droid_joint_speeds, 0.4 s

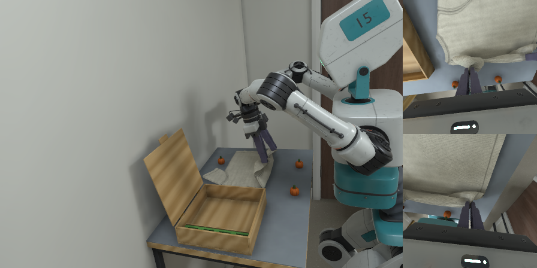R joints 119 24 -122 85 -42 94 44, 395 -149 52, -45 -2 -89, 6 -100 -1, 5. L joints 134 15 -124 93 -35 80 59, 383 63 96, -22 -1 -97, 6 -100 0, 5. Torso joints 195. Base. Camera 120 1075 609, 43 -83 -34, -90 -41 -14

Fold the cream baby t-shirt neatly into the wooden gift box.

[-0.15, -0.13, 0.00, -0.32, 0.09, 0.21, -0.12, 0.95, -0.22, -0.07, -0.01, -0.34, 0.07, 0.21, -0.18, 0.95, 0.000, 0.000, 0.000, 0.000]
